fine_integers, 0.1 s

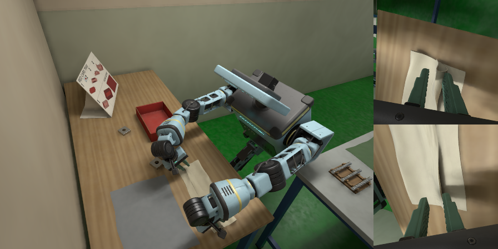R 561 -43 838, -57 7 -82, 81 -10 -57, 22. L 599 266 837, -58 7 -81, 80 -9 -59, 22. Base. Camera 992 531 1688, -46 -62 -63, -83 55 6
56123,-4313,83825,-19670,-17485,5517,2241,59891,26563,83654,-19495,-17403,5590,2249,0,0,0

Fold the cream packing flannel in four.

56805,-4511,85038,-19902,-17499,5416,2941,60673,26471,84867,-19660,-17513,5520,2950,-2,-12,3
